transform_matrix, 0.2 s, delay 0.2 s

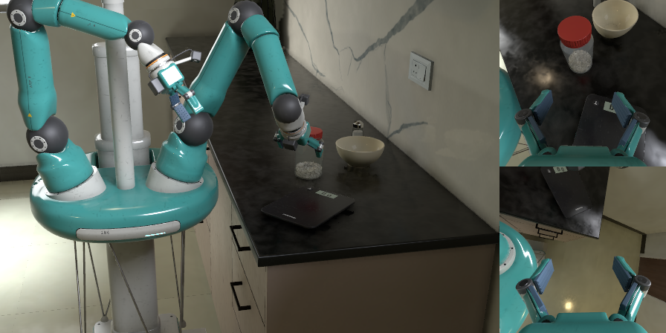R 283 173 277, 31 50 -81, 87 19 45, 96. L 176 477 134, -63 35 -70, 56 82 -10, 96. Camera 1849 2 770, -91 18 -37, 19 98 0
right matrix: -0.381 0.872 0.307 0.283 0.844 0.194 0.499 0.173 0.376 0.450 -0.810 0.277; gripper: 0.096
left matrix: -0.539 0.563 -0.627 0.176 0.456 0.820 0.345 0.477 0.708 -0.100 -0.699 0.134; gripper: 0.096

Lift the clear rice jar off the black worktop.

right matrix: -0.381 0.872 0.306 0.283 0.844 0.194 0.500 0.173 0.377 0.449 -0.810 0.277
left matrix: -0.633 0.657 -0.409 0.259 0.613 0.748 0.254 0.432 0.473 -0.090 -0.877 0.106
